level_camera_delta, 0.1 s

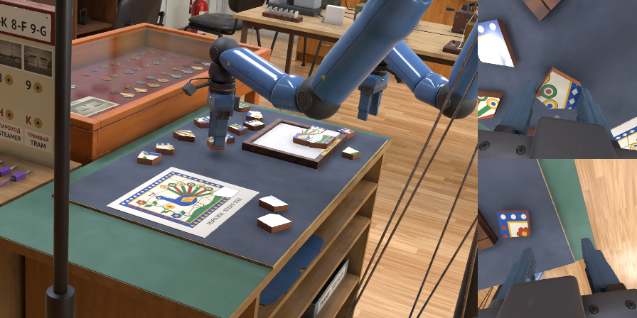R 443 612 1984, 0 100 0, 57 0 82, 61. L 8 632 1713, 0 100 0, 23 0 -97, 54. Base. Camera 687, 4 37 93, 99 -10 0

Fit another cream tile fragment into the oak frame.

R500500500 L519483516500479500490 B500500500
